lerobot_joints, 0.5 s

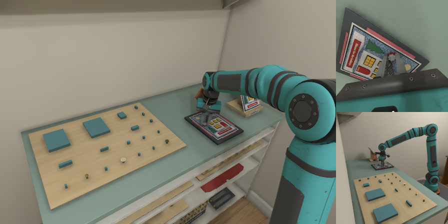R joints 48 8 107 0 65 20, 494 -482 811, 0 0 -100, 92 38 0, 20. Camera 247 365 1417, 40 -73 -55, -85 -52 8
{"j1.pos": 48.0, "j2.pos": 7.9, "j3.pos": 106.5, "j4.pos": -0.2, "j5.pos": 65.4, "j6.pos": 19.7, "grip.pos": 18}

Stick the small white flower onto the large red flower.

{"j1.pos": 48.0, "j2.pos": 7.8, "j3.pos": 106.2, "j4.pos": -0.2, "j5.pos": 65.9, "j6.pos": 19.7, "grip.pos": 21}
